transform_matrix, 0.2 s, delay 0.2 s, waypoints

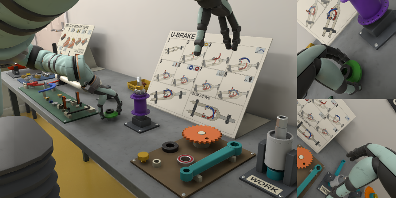R 451 -350 1112, 0 0 -100, 100 0 0, 81, tips 13 -10 103, 18 89 104, 3 90 105. L 436 87 843, 0 0 -100, -100 -3 0, 47, tips 13 -10 105, 20 -70 105, 5 -70 105. Base. Camera 8 -720 1203, 56 76 -33, 80 -60 -4
right matrix: 0.000 1.000 -0.003 0.451 1.000 0.000 0.000 -0.350 0.000 -0.003 -1.000 1.112; gripper: 0.081; thumb: 0.013 -0.010 0.103; index: 0.018 0.089 0.104; middle: 0.003 0.090 0.105
left matrix: 0.031 -1.000 0.001 0.436 -1.000 -0.031 -0.002 0.087 0.002 -0.001 -1.000 0.843; gripper: 0.047; thumb: 0.013 -0.010 0.105; index: 0.020 -0.070 0.105; middle: 0.005 -0.070 0.105
base: 0.000 0.000 0.000

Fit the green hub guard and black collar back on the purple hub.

right matrix: 0.000 1.000 -0.002 0.451 1.000 0.000 0.000 -0.350 0.000 -0.002 -1.000 1.112
left matrix: 0.025 -1.000 -0.003 0.436 -1.000 -0.025 -0.001 0.086 0.001 0.003 -1.000 0.866; gripper: 0.033; thumb: 0.013 -0.021 0.104; index: 0.020 -0.064 0.105; middle: 0.005 -0.064 0.104
